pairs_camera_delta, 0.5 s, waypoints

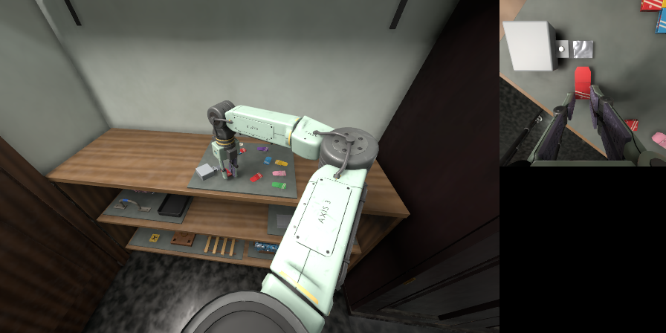R -82 25 708, 1 75 66, 79 -40 45, 24. Camera 526, 0 -75 -67

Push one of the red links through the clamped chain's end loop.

position x=-4 y=+0 z=+8 rotation rx=+0.0 ry=+0.1 rz=+0.1 grip=-3
